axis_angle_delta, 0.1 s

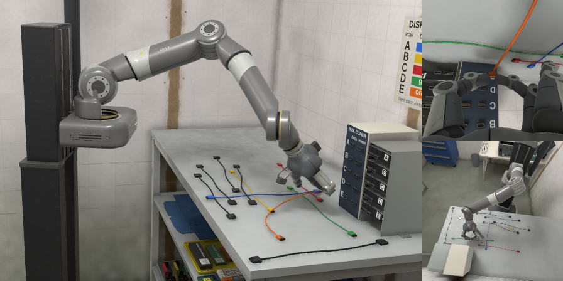R 777 -140 71, 59 29 -75, -41 91 2, 7, tips 0 -17 158, 30 107 171, 0 14 161, -30 99 175. Base. Camera 432 -1663 613, 0 97 -26, 100 2 5

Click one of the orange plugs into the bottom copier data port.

position: 1.9 -0.6 -1.1; rotation: -0.21 -0.09 -0.97 6.2; gripper: 0.0; thumb: 0.0 1.0 -0.6; index: 0.0 0.0 0.0; middle: 0.0 -1.4 -0.8; ring: 0.0 0.0 0.0
base: 0.0 0.0 0.0
